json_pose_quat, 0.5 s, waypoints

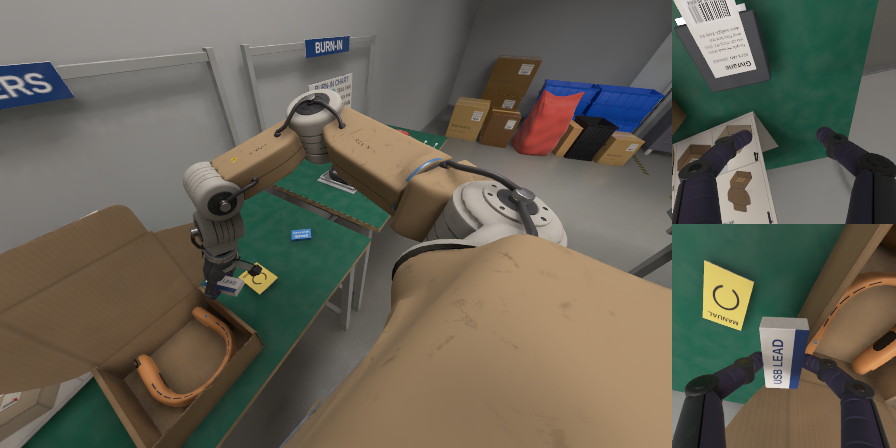R 472 -176 140, 33 9 -94, -33 94 -2, 34, tips 0 -27 145, 0 24 146. L 483 362 225, 34 6 -94, 14 98 11, 67, tips 0 42 146, 0 -42 147. Base. Head -57 42. Camera 64 -69 631, 40 -62 -68, -83 -55 0
{"right": {"position": [0.472, -0.176, 0.140], "rotation": [0.172, -0.167, 0.971, 0.019], "gripper": 0.034, "thumb": [0.000, -0.027, 0.145], "index": [0.000, 0.024, 0.146]}, "left": {"position": [0.483, 0.362, 0.225], "rotation": [0.169, 0.077, 0.982, 0.043], "gripper": 0.067, "thumb": [0.000, 0.042, 0.146], "index": [0.000, -0.042, 0.147]}, "base": [0.000, 0.000, 0.000], "head": [-0.988, 0.740]}

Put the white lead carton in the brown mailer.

{"right": {"position": [0.464, -0.035, 0.134], "rotation": [0.166, -0.377, 0.909, 0.069], "gripper": 0.019, "thumb": [0.000, -0.012, 0.141], "index": [0.000, 0.003, 0.139]}, "left": {"position": [0.483, 0.363, 0.225]}}
